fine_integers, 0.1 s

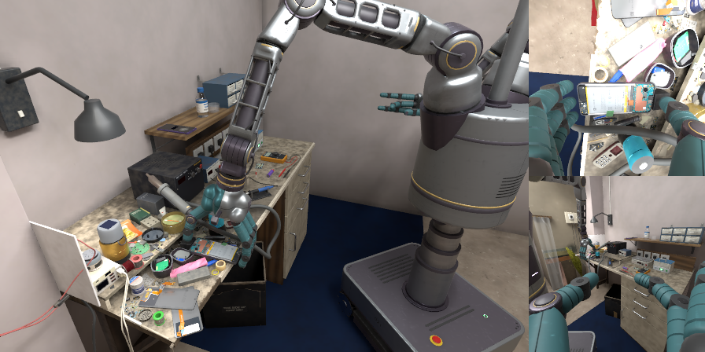R 500 -145 1032, 0 100 1, 100 0 0, 74, tips 0 -53 232, 37 161 210, 0 50 235, -37 164 207. L 127 940 805, 9 22 -97, 56 80 23, 176, tips 0 105 232, 37 -100 235, 0 -99 234, -37 -100 235. Camera -701 1115 1503, 81 -34 -47, -39 -92 -1
50044,-14493,103166,-11996,-11996,-12173,7420,0,-5296,23175,3685,16109,20952,0,4954,23467,-3685,16420,20674,12703,94026,80503,9245,29570,3646,17605,0,10489,23224,3685,-9954,23457,0,-9946,23428,-3685,-9973,23452

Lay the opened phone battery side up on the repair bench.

50043,-14517,103163,-11997,-11992,-12170,7372,0,-5251,23168,3685,16505,20567,0,5019,23502,-3685,16435,20591,12259,93855,82687,9255,29582,3564,17454,0,10240,23192,3685,-10029,23442,0,-10055,23413,-3685,-10079,23431
